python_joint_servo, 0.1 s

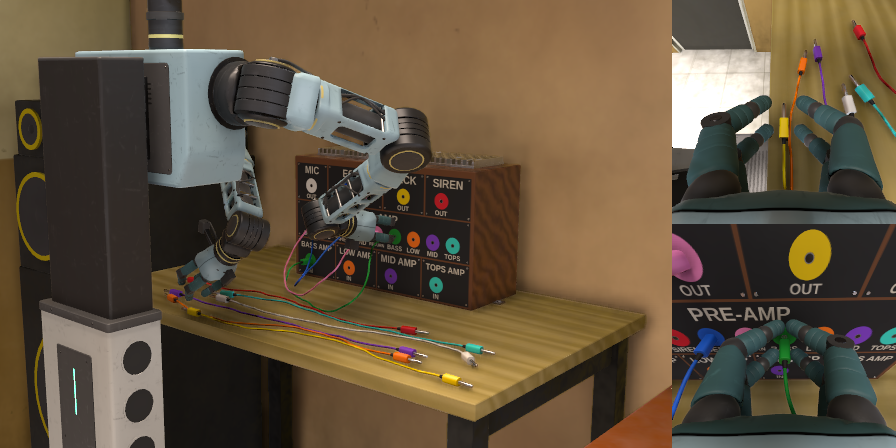R joints 74 25 -121 100 -16 -79 -148, 574 -86 157, 97 0 -23, 0 -100 0, 0, tips 18 -7 131, 19 10 130, -19 14 131, -19 -13 131. L joints 71 -8 -130 102 86 -105 -60, 196 119 64, 2 78 -63, 100 -2 0, 24, tips 19 20 131, 19 -21 131, -19 -20 131, -19 20 131. Torso joints 781. Base. Camera -915 -1268 511, 73 66 -18, 67 -75 0
right.servo_j([1.294, 0.444, -2.116, 1.744, -0.272, -1.386, -2.582])
right.gripper.move(0.000)
right.move_thumb(0.018, -0.007, 0.131)
right.move_index(0.019, 0.010, 0.130)
right.move_middle(-0.019, 0.014, 0.131)
right.move_ring(-0.019, -0.013, 0.131)
left.servo_j([1.235, -0.146, -2.262, 1.774, 1.508, -1.833, -1.049])
left.gripper.move(0.024)
left.move_thumb(0.019, 0.020, 0.131)
left.move_index(0.019, -0.021, 0.131)
left.move_middle(-0.019, -0.020, 0.131)
left.move_ring(-0.019, 0.020, 0.131)
torso.move(0.781)
base.move(0.000, 0.000, 0.000)

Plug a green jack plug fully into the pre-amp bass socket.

right.servo_j([1.291, 0.444, -2.118, 1.750, -0.277, -1.394, -2.582])
right.gripper.move(0.020)
right.move_thumb(0.018, -0.018, 0.131)
right.move_index(0.019, 0.018, 0.131)
right.move_middle(-0.019, 0.017, 0.131)
right.move_ring(-0.019, -0.016, 0.131)
left.servo_j([1.234, -0.146, -2.262, 1.775, 1.508, -1.833, -1.047])
left.move_thumb(0.019, 0.021, 0.131)
left.move_ring(-0.019, 0.020, 0.132)
